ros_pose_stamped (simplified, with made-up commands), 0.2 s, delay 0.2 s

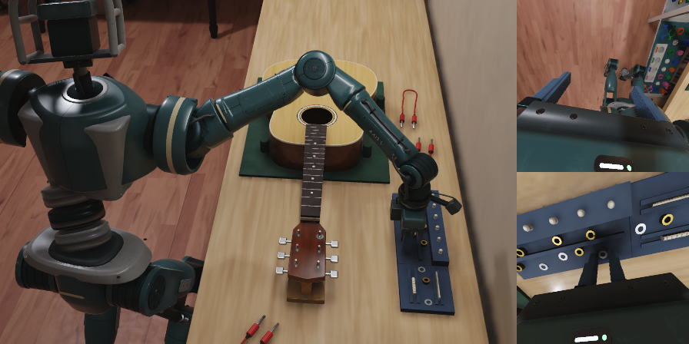R 52 -729 29, 0 0 -100, -99 -17 0, 20. L 308 281 344, 0 0 -100, 0 -100 0, 110. Base. Camera -1027 -720 1119, 73 23 -65, 28 -96 -2
right_pose: {position: {x: 0.0524, y: -0.7292, z: 0.0295}, orientation: {x: 0.764, y: -0.645, z: -0.001, w: 0.001}}
right_gripper: {position: 0.0200}
left_pose: {position: {x: 0.3077, y: 0.2810, z: 0.3438}, orientation: {x: 1.000, y: 0.000, z: 0.000, w: 0.000}}
left_gripper: {position: 0.1100}
base: {forward: 0.0000, left: 0.0000, turn_left: 0.000}

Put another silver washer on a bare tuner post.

right_pose: {position: {x: 0.0525, y: -0.7294, z: 0.0240}, orientation: {x: 0.764, y: -0.645, z: -0.001, w: 0.001}}
left_pose: {position: {x: 0.3076, y: 0.2809, z: 0.3439}, orientation: {x: 1.000, y: 0.000, z: 0.000, w: 0.000}}
base: {forward: 0.0000, left: -0.0002, turn_left: 0.000}
